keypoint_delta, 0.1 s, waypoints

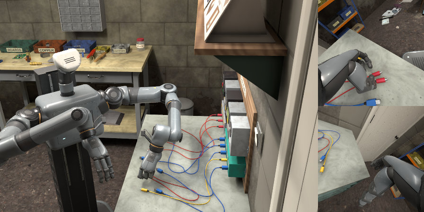R -245 801 1060, 0 100 0, 57 0 -82, 96, tips 17 -13 122, 29 106 123, 6 107 125, -18 107 121. L -83 978 1246, -5 96 29, 43 -24 87, 9, tips 17 -28 108, 26 -64 109, 6 -44 75, -13 -40 66. Base. Camera 1002, -1 45 89, 100 3 0

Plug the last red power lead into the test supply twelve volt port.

R500499500 L499510503496501497493501489t500500500i500500500m500500500r500500500
